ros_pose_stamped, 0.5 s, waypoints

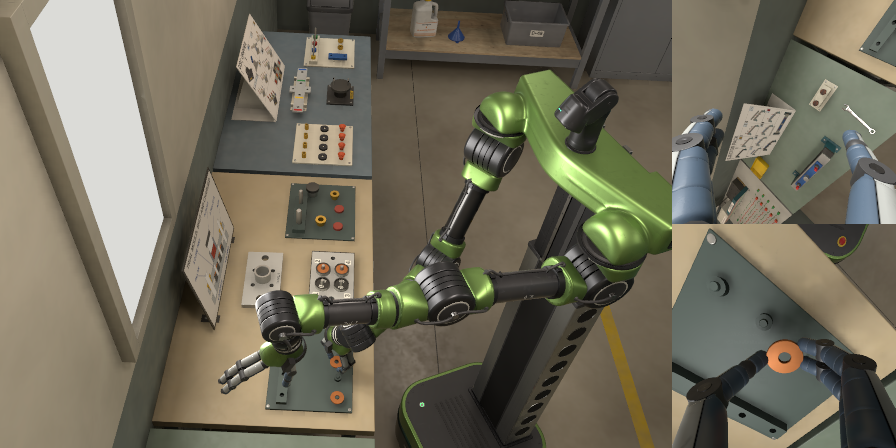R 561 -73 909, 0 0 -100, -37 93 0, 31, tips 0 -25 145, 12 23 147, -12 23 146. L 846 161 1351, 49 -4 -87, -87 -1 -49, 126, tips 0 75 145, 12 -74 147, -12 -74 147. Base. Camera 972 828 2561, -27 -63 -73, -93 35 4
right_pose: {position: {x: 0.5613, y: -0.0731, z: 0.9093}, orientation: {x: -0.190, y: 0.982, z: 0.000, w: 0.000}}
right_gripper: {position: 0.0311}
right_thumb: {thumb_x: 0.0000, thumb_y: -0.0250, thumb_z: 0.1447}
right_index: {index_x: 0.0115, index_y: 0.0230, index_z: 0.1466}
right_middle: {middle_x: -0.0115, middle_y: 0.0233, middle_z: 0.1463}
left_pose: {position: {x: 0.8461, y: 0.1613, z: 1.3511}, orientation: {x: -0.683, y: 0.684, z: -0.193, w: 0.167}}
left_gripper: {position: 0.1261}
left_thumb: {thumb_x: 0.0000, thumb_y: 0.0752, thumb_z: 0.1454}
left_index: {index_x: 0.0115, index_y: -0.0741, index_z: 0.1465}
left_middle: {middle_x: -0.0115, middle_y: -0.0741, middle_z: 0.1465}
base: {forward: 0.0000, left: 0.0000, turn_left: 0.000}

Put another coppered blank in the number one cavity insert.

right_pose: {position: {x: 0.5186, y: -0.2665, z: 0.9319}, orientation: {x: -0.165, y: 0.986, z: 0.003, w: -0.002}}
right_gripper: {position: 0.0164}
right_thumb: {thumb_x: 0.0000, thumb_y: -0.0156, thumb_z: 0.1421}
right_index: {index_x: 0.0115, index_y: 0.0143, index_z: 0.1440}
right_middle: {middle_x: -0.0115, middle_y: 0.0148, middle_z: 0.1442}
left_pose: {position: {x: 0.8458, y: 0.1602, z: 1.3514}, orientation: {x: -0.683, y: 0.684, z: -0.193, w: 0.167}}
